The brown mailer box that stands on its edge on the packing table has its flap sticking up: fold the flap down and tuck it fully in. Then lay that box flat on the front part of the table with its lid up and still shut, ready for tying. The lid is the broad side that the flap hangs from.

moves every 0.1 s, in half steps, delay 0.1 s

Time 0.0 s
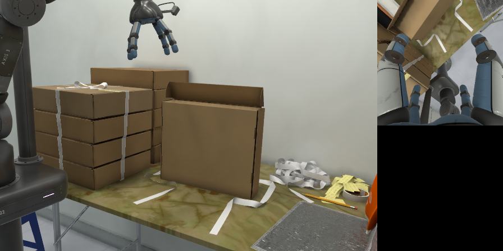C511 R472494496517599500451508413150t500414647i586500647m500586647r414500647e401468437

hold
Ri503500499r497500499
Ri511500495r489500495
Ri517500491r483500491
Ri521500487r479500487
Ri516500489r484500489
Ri511500492r489500492
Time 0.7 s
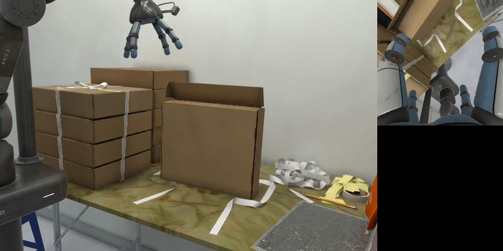C511 R472494496517599500451508413150t500414647i607500635m500586647r393500635e401468437

Ri507500495r493500495
hold
Rt500501500i502500498r498500498
R506502511498500496500t500506500i501500499m500494500r499500499
R515506525498500490500t500511500m500489500
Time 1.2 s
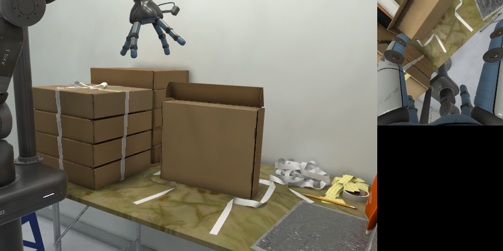C511 R472494496517599500451509413150t500416647i612500631m500584647r388500631e401468437

R528512547496502480500t500511500m500489500
R538522568495502473500t500509500m500490500
R546534583493502466500t500507500m500489500
R551546590491502462500t500505500m500489500
R551558590491502459500t500505500m500496500
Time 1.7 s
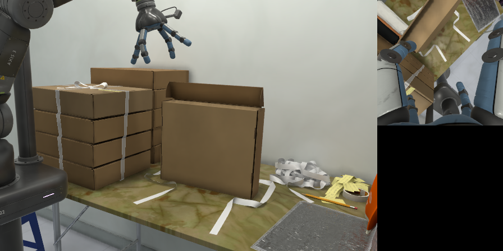C511 R480498509534594496451514414119t500431647i613500631m500566647r387500631e404469444

R549568586493502461500t500506500m500496500
R541566573494500465500t500499500i501500499m500494500r499500499
R532556557495500473500t500510501i499500501m500477499r501500501
R523540537498500482500t500501500i502500498m500500499r498500498
R514524521t500505500i502500498m500498500r498500498
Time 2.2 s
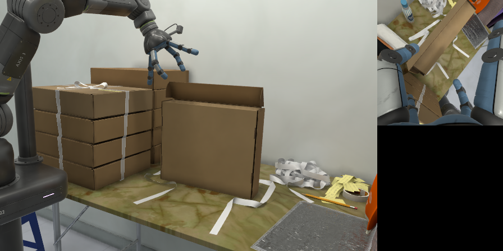C511 R488509522553584491454520413098t500438648i612500632m500552647r388500632e406470450

R508512510t500499499i503500497m500511500r497500497
Ri503500497r497500497
hold
hold
hold
R504516496
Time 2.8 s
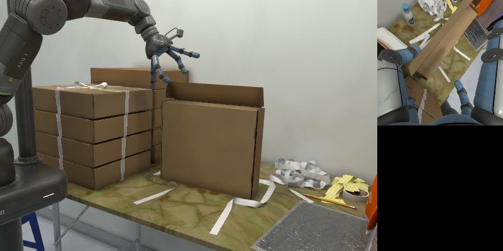C511 R489512524555583491455521413107t500439647i612500631m500562647r388500631e408471451

R510532492
R514550485
R513558480
R503556467
R493548461500498500500
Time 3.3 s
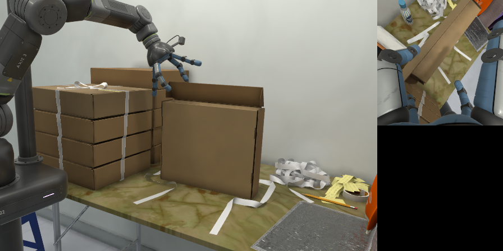C511 R491519521555583491455521413107t500438647i612500631m500562647r388500631e408471450

R483542457
R478540458
R480544463
R483544468
R488544475
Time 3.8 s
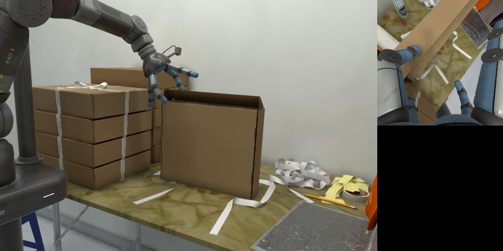C511 R488529513556583492455521413108t500438647i612500631m500562647r388500631e400467444

R491542483
R494536489
R495528493
hold
R499508499
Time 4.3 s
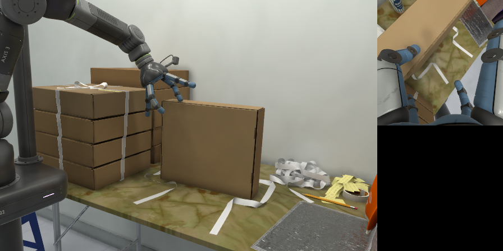C511 R487535510556583492456522413108t500438647i612500631m500562647r388500631e399466443

hold
hold
R503494508494500503500
R509480522490500505500
R522468547488500508500
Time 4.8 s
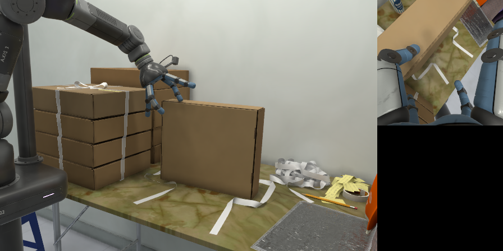C511 R487535511555583491455520413108t500438647i612500631m500562647r388500631e400467443

R533462571483500509500
R541472586481500509500
R541488589479500511500
R533510571481500509500
R522530550482500508500
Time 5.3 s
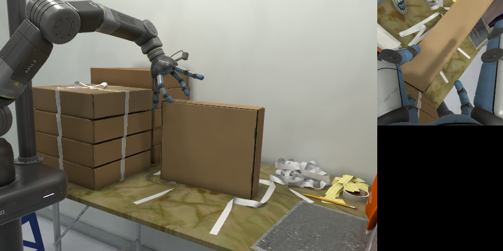C511 R494530526549585481454506411108t500438647i612500631m500562647r388500631e418479458

R511544526487500505500
R505550513t500504500i502500498m500498500r497500498
R503544503t500510500m500492500
R500536500t500512500m500489500
R500522500500500500500i503500497m500489500
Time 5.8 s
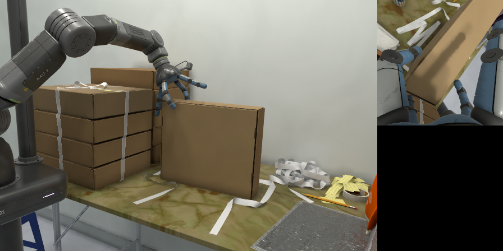C511 R495538529547585476454500411097t500445647i611500632m500558647r386500630e422484464

Rt500506500m500488500
Rt500509500m500488500
R500502500t500503499m500497499
Rt500507498i502500499m500492498r503500503
Rt500511497i498500501m500484496r506500505
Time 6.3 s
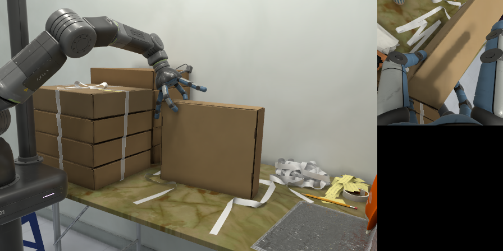C511 R495540529547585476454500411077t500453647i611500632m500547647r385500629e422484464

Rt500513497i495500504m500481495r506500505
Rt500514497i494500505m500479495r506500505
R497498492503500500500i494500505r506500505
R489496476510500498500t500514497i493500505r507500505
R478494456520498496500i495500503r507500505
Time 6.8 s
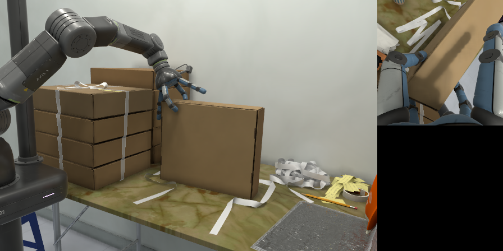C511 R495540529547585476454501411074t500455646i605500637m500545646r394500636e422484463

R469494436528498496500
R464498424534496496500i497500502r505500503e412426395
R463502425532496497500i495500503r503500502
R464504432530496497500
R468506438527496497500i497500501r502500501
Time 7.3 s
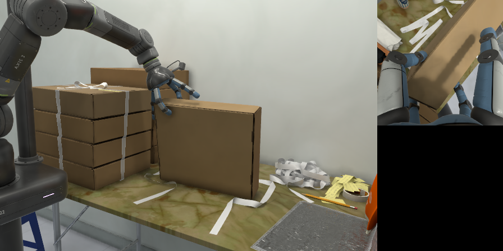C511 R489540516550586494456520412074t500455646i598500642m500545646r401500641e410472446

R470508440525496499500i498500501r501500500
R473510440524496498500i497500501
R476512443521496498500i496500502r502500501e433484446
R478514444521496498500r504500502e454498428
R479516446521494498500i497500501e477514406
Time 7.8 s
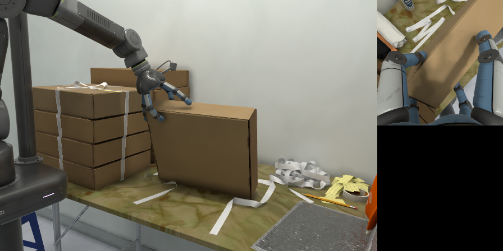C511 R483541505552585511460535416074t500455646i593500644m500545646r403500642e392464435

R476520437525494499500e487534375
R470526423530492497500i498500501r503500501e479552348
R465532408537490496500e466570330
R461542397542488495500e447594321
R460550390546486494500r502500501e434620317
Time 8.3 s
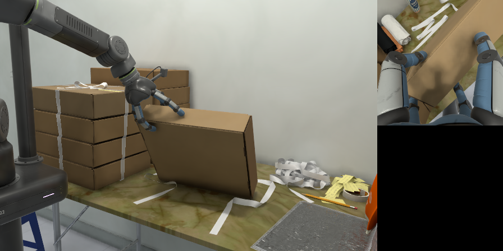C511 R478546492553579530465553423074t500455646i590500645m499545646r409500644e386471411

R460560390548484495500e423640332
R461568394548484492500e416654352
R464576400548484492500e414670372
R465582405549486491500e410692391
R466592412549488488500e406710414
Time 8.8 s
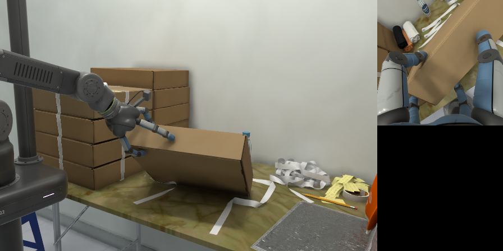C511 R470560469552559562477580444074t500455646i593499644m501546646r410500645e367505374

R468600419548492487500e400722441
R470606429547496484500e398726472
R472610436546498482500e401726504
R475610447543498483500e407722534
R480606457540498483500e422710559
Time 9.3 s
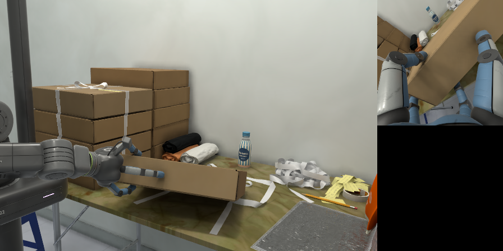C511 R464580454555528578489596473074t500455646i592500644m501546646r410500645e346551368

R484598470536498484500e441682571
R489586476532500486500e458648573
R492572485526500489500
R495556490521500492500
R497540494514500494500e494548530
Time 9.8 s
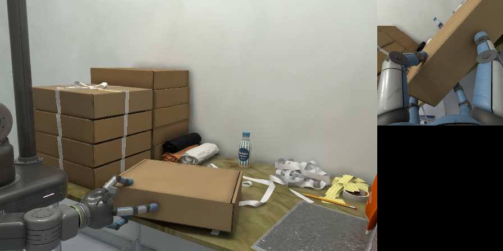C511 R462595449557506582498600494074t500455646i590500645m499546646r410500645e338578379

R498528496510500495500e501522514
hold
R500508497
hold
hold
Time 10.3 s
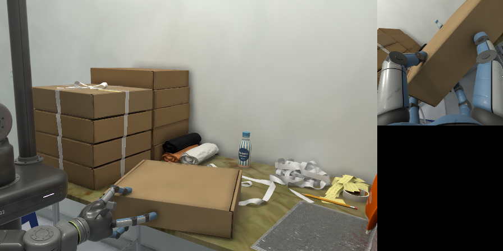C511 R462600449557500582500600500074t500455646i590500645m499546646r410500645e337584383

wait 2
R500502500t500507499m500489498
Rt500501500m500499500
Rt500499500m500501500
R500502500t500499500m500502500
Rt500498500m500502500
R497502497t500498500m500503500
R488500481t500491500i510500495m500508500r490500495
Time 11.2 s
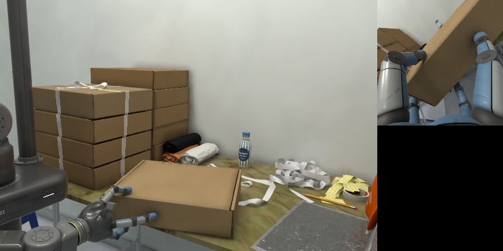C511 R462600449557500582500600500080t500452646i590500645m500548647r410500645e337584383

R477498460t500486500i514500492m500513500r486500492
R469498445i514500492r486500492
R466498442t500494500i512500491r487500491
R475498456i511500492r488500491
Ri509500493r491500493
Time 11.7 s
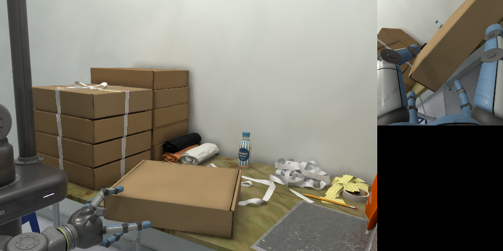C511 R457600440557500582500600500106t500438646i606500636m500561647r393500635e332582385

Ri506500495
R499500499
Rr499500499
Ri503500498
R500486500e501490493
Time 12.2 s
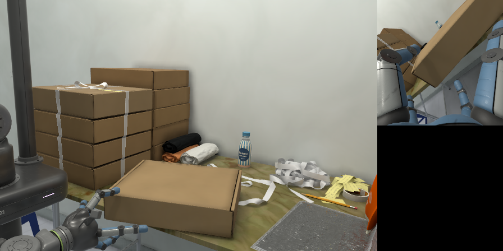C511 R456600438557500582500600500107t500438647i613500631m500561647r386500629e330582385

R500462500i502500498e501480487
R500440503
R498428511
R494438524
R489458539
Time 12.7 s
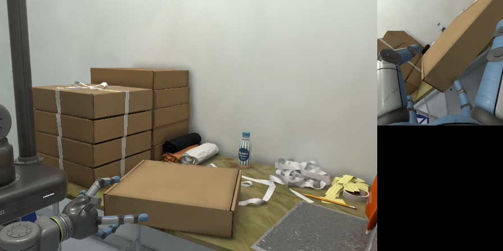C511 R456591439557500582500600500107t500438647i615500629m500561647r386500629e330578383

R484478550
R481492556m500501500
R481496559
R481498559
R483498555
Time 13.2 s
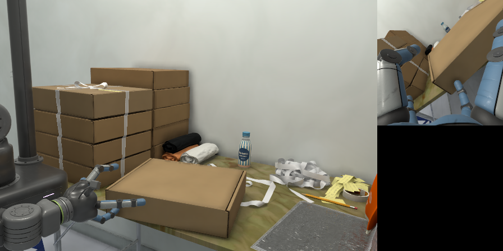C511 R452587449557500582500600500107t500438647i615500629m500562647r386500629e327576384

R484498547e496494499
R487500535
R492500520
hold
hold
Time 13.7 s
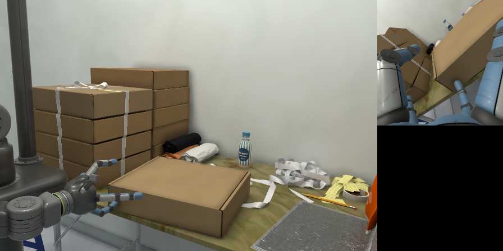C511 R450586457557500582500600500108t500438647i615500629m500562647r385500629e326575384

hold
R491484481499498501500t500497500m500503500
R480466457496498502500t500492500m500508500
R466444428494500503500t500487500m500513500
R458432413493500505500t500484500m500517500
R457432414493500505500t500483500m500517500e445436515
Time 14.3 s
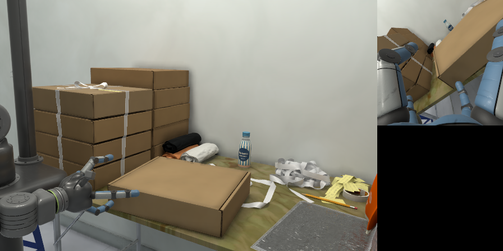C511 R446581450556503583499600498128t500428647i615500629m500572647r385500629e319568385

R463440425493500505500t500489500
R475458450
hold
hold
R499498499
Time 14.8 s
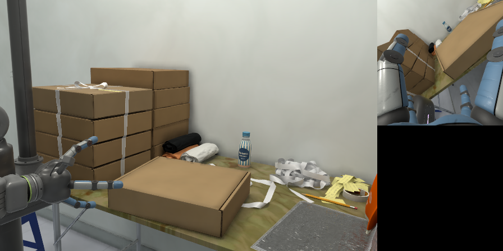C511 R440572438556507582496600494150t500414647i615500629m500586647r385500629e314561387

hold
hold
hold
hold
hold
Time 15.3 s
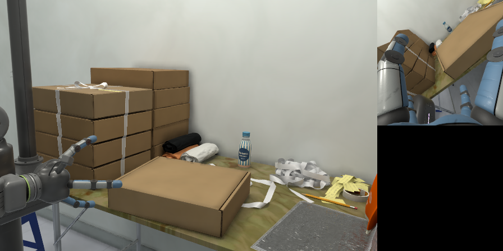C511 R440571438556507582496600494150t500414647i615500629m500586647r385500629e314561387

hold
hold
hold
hold
hold
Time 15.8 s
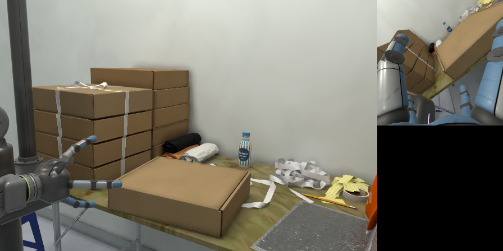C511 R440571438556507582497600494150t500414647i615500629m500586647r385500629e314561387

done
